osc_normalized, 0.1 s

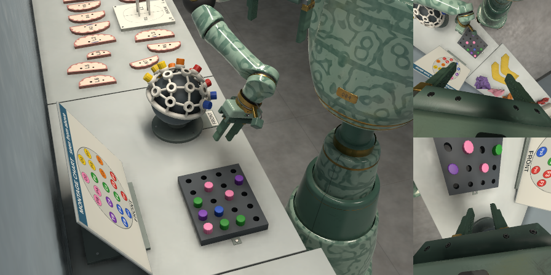R 336 -246 948, 36 -29 -89, 86 -26 43, 37. L 405 -74 1413, 0 0 -100, 0 100 0, 110. Base. Camera 1180 427 1959, -55 -48 -69, -67 74 2

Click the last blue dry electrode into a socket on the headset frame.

[0.067, 0.052, -0.012, 0.099, -0.007, -0.046, 0.32, 0.000, 0.000, 0.000, 0.000, 0.000, 0.000, -1.00, 0.000, 0.000, 0.000]
